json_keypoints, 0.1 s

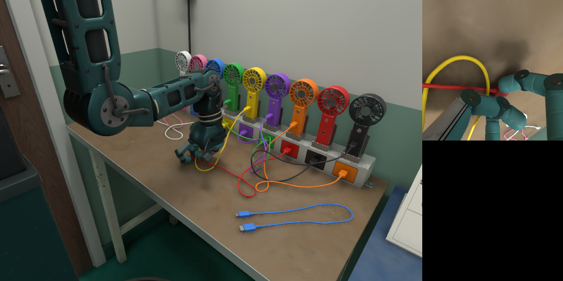R 323 50 -3, -11 43 -90, -21 87 44, 26, tips 0 29 107, 15 8 136, -15 9 136. Base. Camera -111 -419 439, 64 58 -50, 68 -73 1
{"arm": {"points": [335.8, -1.4, 105.2, 328.0, 29.6, -12.7, 318.3, 69.7, 7.4], "thumb": [0.0, 29.4, 106.7], "index": [14.7, 8.5, 136.1], "middle": [-15.0, 8.6, 136.3]}, "base": [0.0, 0.0, 0.000]}

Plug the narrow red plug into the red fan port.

{"arm": {"points": [337.4, -7.0, 105.3, 329.5, 23.9, -12.7, 319.9, 64.0, 7.4], "thumb": [0.0, 29.4, 104.5], "index": [14.7, 8.6, 136.2], "middle": [-15.8, 8.6, 136.3]}}
